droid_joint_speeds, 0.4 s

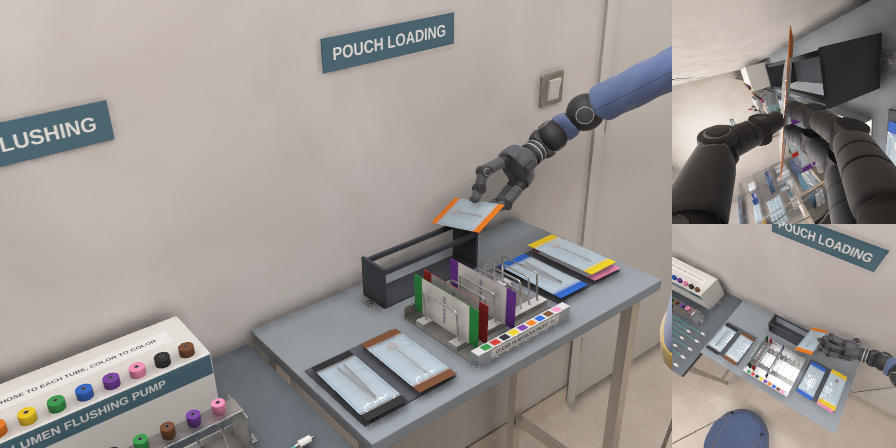R joints 78 78 -111 97 -8 44 -109, 703 -422 174, 28 88 -38, -38 -26 -89, 0, tips 0 -11 176, 15 10 178, -15 10 178. Torso joints 859. Base. Camera 21 936 859, 57 -69 -44, -79 -61 -6

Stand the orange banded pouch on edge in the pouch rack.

[0.27, 0.10, 0.21, 0.45, -0.82, -0.60, 1.13, 1.00, 0.000, 0.000, 0.000, 0.000, 0.000, 0.000, 0.000, 0.000, 0.000, 0.000, 0.000, 0.000, 0.000]
